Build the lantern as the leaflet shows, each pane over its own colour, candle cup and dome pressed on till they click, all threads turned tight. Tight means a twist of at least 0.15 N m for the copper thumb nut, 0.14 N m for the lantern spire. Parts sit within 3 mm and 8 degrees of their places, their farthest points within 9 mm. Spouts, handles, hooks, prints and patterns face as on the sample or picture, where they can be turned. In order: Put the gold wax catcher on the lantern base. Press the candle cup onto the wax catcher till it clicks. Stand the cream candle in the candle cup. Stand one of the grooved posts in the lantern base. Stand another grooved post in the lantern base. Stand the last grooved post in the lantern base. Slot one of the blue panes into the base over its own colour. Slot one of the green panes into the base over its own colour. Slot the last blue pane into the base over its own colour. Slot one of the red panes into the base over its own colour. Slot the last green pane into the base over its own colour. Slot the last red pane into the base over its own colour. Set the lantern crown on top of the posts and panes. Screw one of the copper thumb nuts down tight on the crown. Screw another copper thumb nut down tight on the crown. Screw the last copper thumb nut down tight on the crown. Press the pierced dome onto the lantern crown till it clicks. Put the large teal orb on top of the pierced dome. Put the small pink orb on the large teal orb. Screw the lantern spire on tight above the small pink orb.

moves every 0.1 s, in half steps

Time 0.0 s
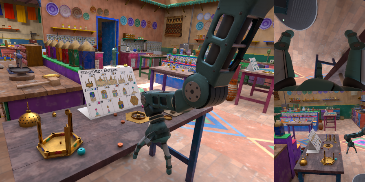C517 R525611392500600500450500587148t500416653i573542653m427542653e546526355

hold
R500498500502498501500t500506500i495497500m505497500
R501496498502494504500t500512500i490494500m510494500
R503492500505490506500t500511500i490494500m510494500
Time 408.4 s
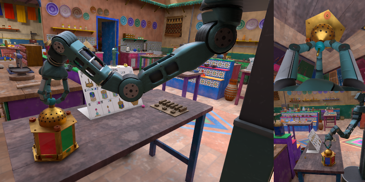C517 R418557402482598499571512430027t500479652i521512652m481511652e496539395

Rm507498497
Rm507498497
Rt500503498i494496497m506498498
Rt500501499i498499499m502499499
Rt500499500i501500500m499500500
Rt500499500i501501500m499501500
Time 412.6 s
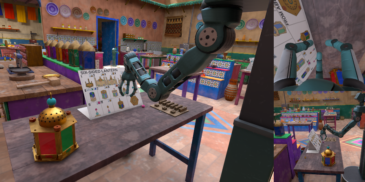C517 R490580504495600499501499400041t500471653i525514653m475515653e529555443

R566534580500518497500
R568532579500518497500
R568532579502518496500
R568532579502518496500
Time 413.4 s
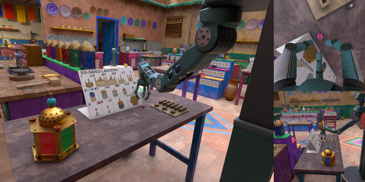C517 R516596535499600499476499403041t500471653i525514653m475515653e539548458

R508532509
R499518499
R499506499
hold
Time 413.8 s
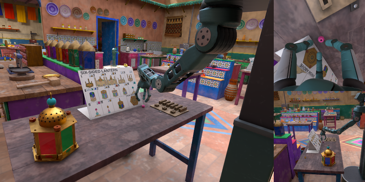C517 R516599535500600500475500403041t500471653i525514653m475515653e540548458

hold
R501508499
R504518496
R506530495
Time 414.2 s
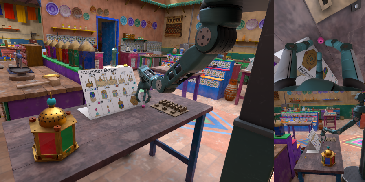C517 R517601534500600500475500403041t500471653i525514653m475515653e540549458

R506538495
R504540496
R501534499
R499524501
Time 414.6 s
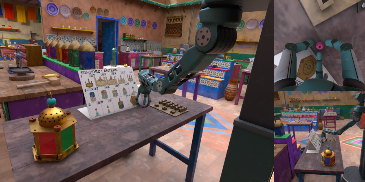C517 R517609534500600500475500403041t500471653i525514653m475515653e541551457

R499516501
R500508500
hold
hold
hold
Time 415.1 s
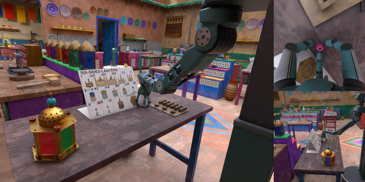C517 R517611534500600500475500403041t500471653i525514653m475515653e541550457

Rt500505500i496497500m505497500
hold
Rt500505500i496497500m505497500
Rt500505500i495497500m505497500
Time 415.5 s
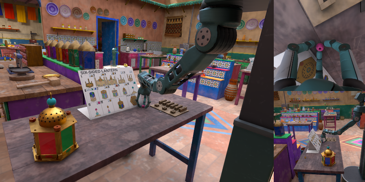C517 R517611534500600500475500403031t500477653i521512653m480512653e541551457

Rt500505500i495497500m505497500
Rt500505500i495497500m505497500
Rt500505500i495497500m505497500
Rt500505500i499500500m501499500
Rt500502499i496498498m504498498
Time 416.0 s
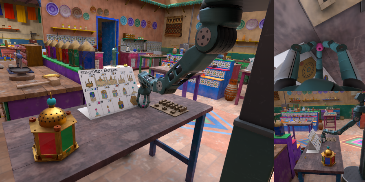C517 R517611534500600500475500403021t500482653i517510654m483510654e541550457

Rt500505497i492495495m509495495
Rt500506496i489494494m511494494
Ri490495495
Ri491495496m509495496
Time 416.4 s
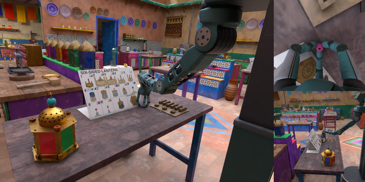C517 R517611534500600500475500403019t500482652i516509652m485509652e541551457

hold
hold
R500488500
R497474497500498500500
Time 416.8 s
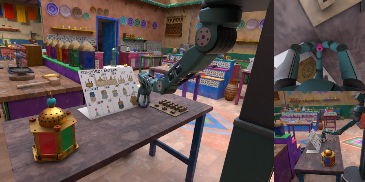C517 R517610534500600500475500403020t500482652i516509652m484509653e541551457

R481462479500494500500
R461458460500490500500
R444458440499488499500
R435458430499488499500
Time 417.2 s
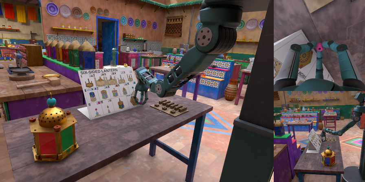C517 R510602526500600500481500402020t500482652i516509652m484509653e539554452

R432460424500488500500
R432460424500486500500
R432460424497486500500
R432458424497488500500
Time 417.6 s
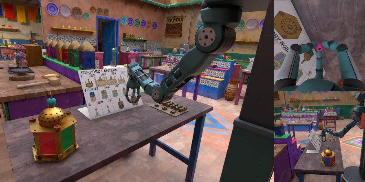C517 R497594512500600501490501401020t500482652i516509652m484509653e533557444

R435458424499488501500
R436458423500486500500
R436456423499486499500
R435456421499486499500
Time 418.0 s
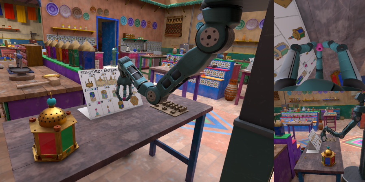C517 R484585496500600501499501400020t500482652i516509652m484509653e526557437

R436456423499488501500
R436456423499488501500
R438454421499486501500
R438454421500486500500
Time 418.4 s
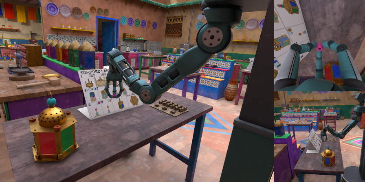C517 R468574477500600500510500401020t500483652i516509652m484509653e517554431

R438454421500488500500
R439456420499488499500
R439456420499486499500
R441456422499486501500
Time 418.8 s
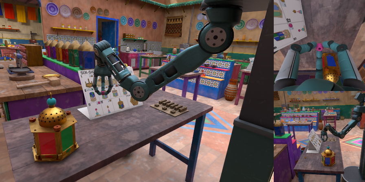C517 R455565460500600500520500402020t500483652i516509652m484509653e507548424

R441456422499488501500
R441458419500488500500
R441458416500486500500
R441458416499486501500
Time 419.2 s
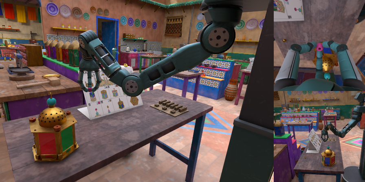C517 R443556443500600500529500404020t500483652i516509652m484509653e498540415

R442458417499486501500
R444460416500488500500
R445460415500488500500
R446462412499486501500
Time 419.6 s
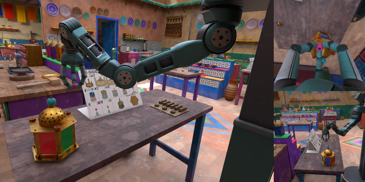C517 R431547424500600500538500407020t500483652i516509652m484509653e490528405

R447462411499486501500
R448464412499486501500
R452470419499488501500
R460482431500488500500
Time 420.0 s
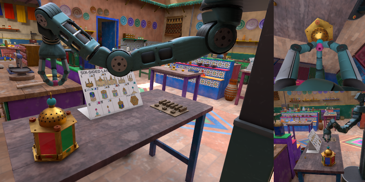C517 R420540406500600500547499412020t500483652i516509652m484509653e485515395

R477502459501492501500
R492520485500496503500
R499518501
hold
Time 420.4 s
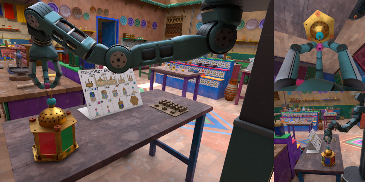C517 R416542400500600500550500414020t500483652i516509652m484509653e485513392

R501500501
hold
hold
R504506507
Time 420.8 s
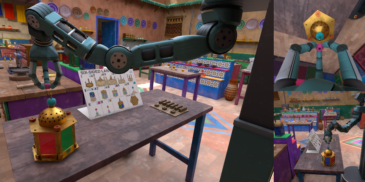C517 R417542401499600500550500414020t500483652i516509652m484509653e485513392

R508512512499500499500
R508514512
R505512509499500499500
R503512503
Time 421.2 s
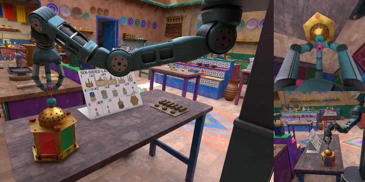C517 R418544403500600499550499414020t500483652i516509652m484509653e485516393

R501512501
R500512500
R500510500
R500506500
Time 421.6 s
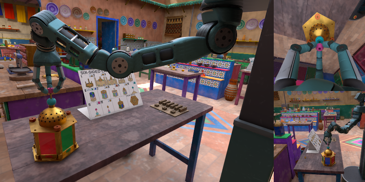C517 R418547403500600499550499414020t500483652i516509652m484509653e486517393

hold
hold
R500508500m510496496
R500516500m510496496
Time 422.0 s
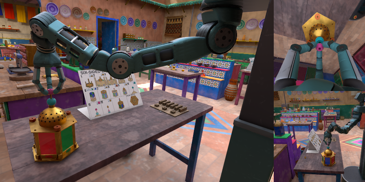C517 R418548403500600499550499414020t500483652i516509652m484509653e486518393

R501520501m510496496
R501518501m510496496
R501516501m510496496
R500512500m510496495
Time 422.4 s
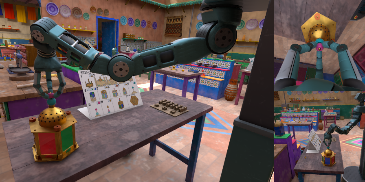C517 R418552403500600499550499414020t500483652i516509652m484509653e487520394

R500508500m510496495
Rt500504498i492495496m509497496
Rt500503499i494496497m507497497
Rm507497497
Rt500504499m507498497
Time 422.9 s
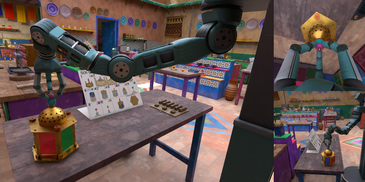C517 R418553403500600499550499414020t500482652i516509652m485509653e487521394

Rm507498497
R501498501
hold
hold
Rt500503499i495497498m506498498
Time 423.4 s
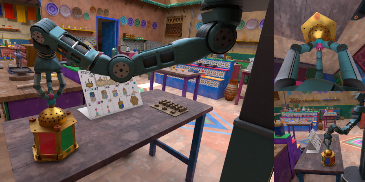C517 R418553403500600499550499414020t500482652i516509652m484509653e487521394

R501498501t500501499i498499499m502499499
Rt500499500i501500500m499500500
Rt500499500i501501500m499501500
Rt500498500i502501500m499501500
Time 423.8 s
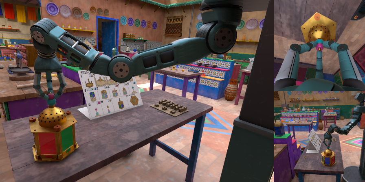C517 R418552403500600499550499414023t500481653i518510653m482510653e487521394

Rt500497500i502501500m498501500
Rt500494500i505503500m495503499
Rt500493500i505503500m494503499
hold
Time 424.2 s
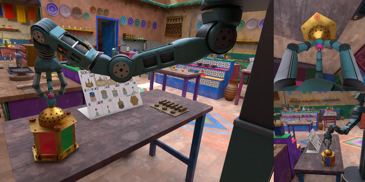C517 R418552403500600499550499414035t500474653i522513653m478513652e487521394

hold
R500498500i501501500
R500488500
R500478500
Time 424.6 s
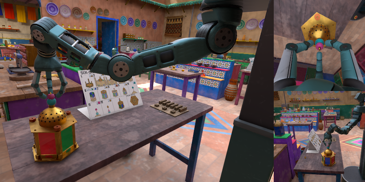C517 R418551403500600499550499414038t500473653i524514653m476514652e487520394

R500468500
R500460500
R500456500
R501458501
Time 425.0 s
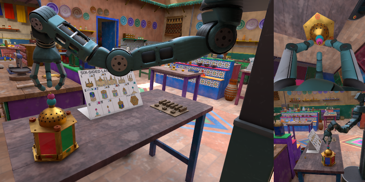C517 R418543403500600499550499414038t500473653i524514653m476514652e485516393

R501464501
R500472500
R500484500
R500494500
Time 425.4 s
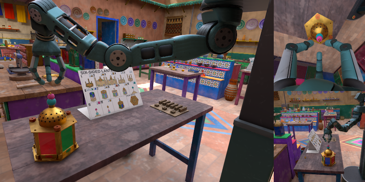C517 R418538403500600499550499414038t500473653i524514653m476514652e484512393

hold
hold
B503500500
B511500500
B524500500
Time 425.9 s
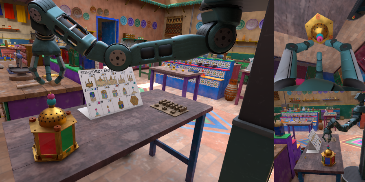C517 R417537404500600499550499414038t500473653i524514653m476514652e483512395

B536500500
B547500500
B555500500
B562500500
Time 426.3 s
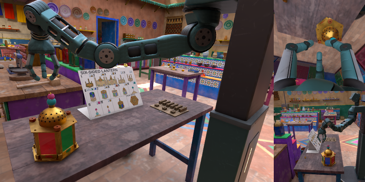C517 R407537415500600499550499414038t500473653i524514653m476514652e470512408

B565500500
B566500501
B564500501
B559500500
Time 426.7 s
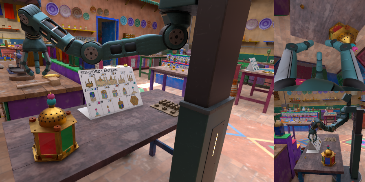C517 R385538438500600499551499414038t500473653i524514653m476514652e452512429

B552500500
B542500500
B532500500
B520500500
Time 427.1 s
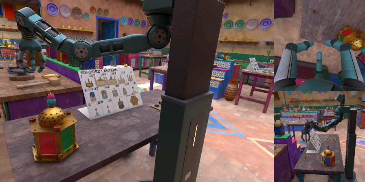C517 R372538453501600499551498414038t500473653i524514653m476514652e439512443

hold
hold
hold
hold
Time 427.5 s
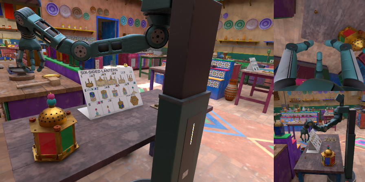C517 R372537453500600499551499414038t500473653i524514653m476514652e438512444

hold
hold
hold
hold
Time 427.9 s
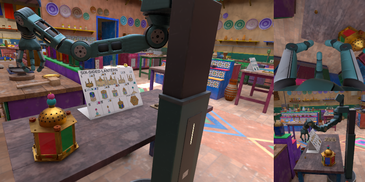C517 R371538454500600499551499414038t500473653i524514653m476514652e438512444

R503500500
R502512506500496500500
R503528513500492500500
R507552526500486500500
